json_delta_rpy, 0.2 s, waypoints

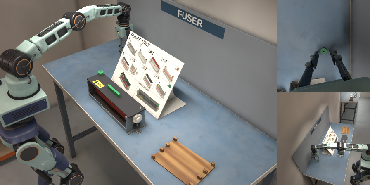R 711 170 43, 0 0 -100, 99 12 0, 45. Base. Camera -201 -1255 1013, 46 65 -61, 81 -59 -2

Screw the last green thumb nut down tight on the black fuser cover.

{"arm": {"position": {"x": 0.0, "y": 0.0, "z": -14.0}, "rotation": {"roll": 0.0, "pitch": -0.1, "yaw": 0.0}}, "base": {"forward": 0.1, "left": 0.0, "turn_left": 0.0}}
